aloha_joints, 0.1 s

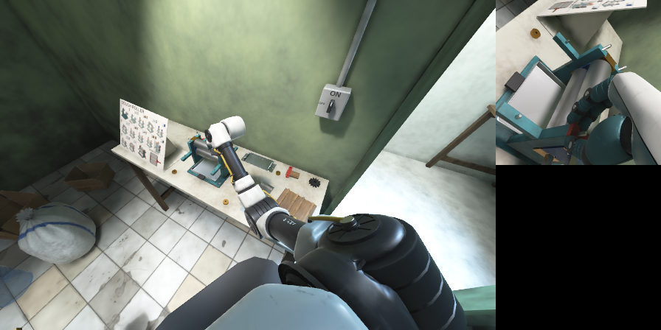R joints 33 5 90 13 -84 -29, 599 -252 191, 11 -18 -98, 89 45 2, 12, tips 14 34 124, 22 61 125, 5 61 125, -10 43 56, -22 42 51. Torso joints 448. Base. Head -34 47. Camera 59 -48 720, 56 -38 -73, -56 -83 0
[0.579, 0.091, 1.573, 0.221, -1.470, -0.509, 0.12, 0.014, 0.034, 0.124, 0.022, 0.061, 0.125, 0.005, 0.061, 0.125, -0.010, 0.043, 0.056, -0.022, 0.042, 0.051, 0.448, 0.000, 0.000, 0.000, -0.594, 0.820]

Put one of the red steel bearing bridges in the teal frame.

[0.579, 0.090, 1.574, 0.220, -1.470, -0.510, 0.00, 0.014, 0.042, 0.122, 0.022, 0.056, 0.124, 0.005, 0.057, 0.124, -0.010, 0.043, 0.056, -0.022, 0.041, 0.051, 0.448, 0.000, 0.000, 0.000, -0.592, 0.819]
